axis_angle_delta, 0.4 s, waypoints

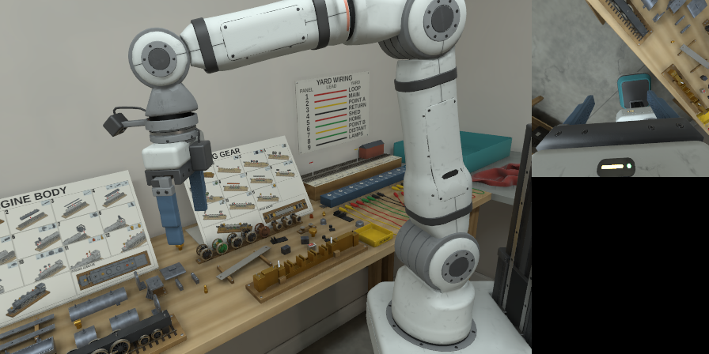R 469 147 1190, 0 0 -100, -3 -100 0, 96. Base. Camera 288 590 1403, 13 -94 -33, -99 -11 -9

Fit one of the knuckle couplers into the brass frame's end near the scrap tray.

position: -4.0 -9.0 -0.5; rotation: -0.01 -0.01 -1.00 11.6; gripper: 4.2
base: 0.0 0.0 0.0
